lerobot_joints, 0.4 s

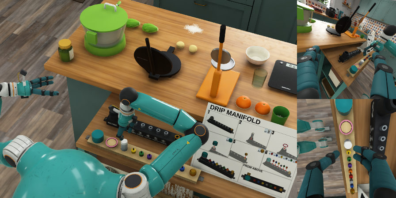R joints 119 53 -55 120 -75 100 -81, 396 -44 931, 2 9 -100, 100 -5 2, 33, tips 0 -26 145, 12 24 147, -12 24 147. L joints 34 49 59 133 -72 80 -81, 407 301 1054, 65 -75 -14, -68 -65 33, 126, tips 0 75 145, 12 -74 147, -12 -74 147. Torso joints 332. Base. Camera -696 -577 2365, 66 26 -71, 40 -92 3
{"right_j1.pos": 119.0, "right_j2.pos": 52.9, "right_j3.pos": -54.8, "right_j4.pos": 119.7, "right_j5.pos": -75.2, "right_j6.pos": 100.4, "right_j7.pos": -81.0, "right_grip.pos": 26, "right_thumb_x.pos": 0.0, "right_thumb_y.pos": -25.9, "right_thumb_z.pos": 145.4, "right_index_x.pos": 11.5, "right_index_y.pos": 24.4, "right_index_z.pos": 146.5, "right_middle_x.pos": -11.5, "right_middle_y.pos": 24.4, "right_middle_z.pos": 146.5, "left_j1.pos": 33.6, "left_j2.pos": 49.0, "left_j3.pos": 59.1, "left_j4.pos": 133.1, "left_j5.pos": -71.5, "left_j6.pos": 80.1, "left_j7.pos": -80.7, "left_grip.pos": 100, "left_thumb_x.pos": 0.0, "left_thumb_y.pos": 75.1, "left_thumb_z.pos": 145.4, "left_index_x.pos": 11.5, "left_index_y.pos": -74.1, "left_index_z.pos": 146.5, "left_middle_x.pos": -11.5, "left_middle_y.pos": -74.1, "left_middle_z.pos": 146.5, "t1.pos": 332.0, "forward.pos": 0.0, "left.pos": 0.0, "turn_left.pos": 0.0}

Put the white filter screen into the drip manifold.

{"right_j1.pos": 119.8, "right_j2.pos": 48.6, "right_j3.pos": -62.0, "right_j4.pos": 118.0, "right_j5.pos": -79.3, "right_j6.pos": 99.8, "right_j7.pos": -82.8, "right_grip.pos": 26, "right_thumb_x.pos": 0.0, "right_thumb_y.pos": -25.8, "right_thumb_z.pos": 145.5, "right_index_x.pos": 11.5, "right_index_y.pos": 24.4, "right_index_z.pos": 146.6, "right_middle_x.pos": -11.5, "right_middle_y.pos": 24.4, "right_middle_z.pos": 146.6, "left_j1.pos": 33.5, "left_j2.pos": 48.6, "left_j3.pos": 59.1, "left_j4.pos": 133.2, "left_j5.pos": -71.6, "left_j6.pos": 80.1, "left_j7.pos": -81.1, "left_grip.pos": 100, "left_thumb_x.pos": 0.0, "left_thumb_y.pos": 75.2, "left_thumb_z.pos": 145.4, "left_index_x.pos": 11.5, "left_index_y.pos": -74.1, "left_index_z.pos": 146.5, "left_middle_x.pos": -11.5, "left_middle_y.pos": -74.1, "left_middle_z.pos": 146.5, "t1.pos": 333.6, "forward.pos": 0.1, "left.pos": 0.0, "turn_left.pos": 0.0}
